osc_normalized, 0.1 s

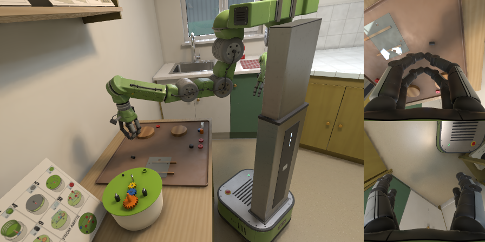R 251 -384 35, 0 0 -100, 0 100 0, 126, tips 18 -74 147, 18 74 147, -18 74 147, -18 -74 147. L 259 677 150, 1 -1 -100, 92 38 0, 0, tips 18 7 146, 18 -8 146, -18 -7 147, -18 6 147. Base. Camera -554 905 647, 73 -47 -49, -59 -80 -12

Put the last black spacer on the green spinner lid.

[0.000, 0.000, 0.000, 0.000, 0.000, 0.000, -1.00, 0.000, 0.000, 0.000, 0.000, 0.000, 0.000, 0.000, 0.000, 0.000, 0.000, 0.000, 0.000, 0.019, 0.014, -0.028, -0.023, -0.013, 0.156, 0.63, 0.000, 0.014, 0.000, 0.000, -0.017, 0.001, 0.000, -0.019, 0.000, 0.000, 0.018, 0.001, 0.000, 0.000, 0.000]
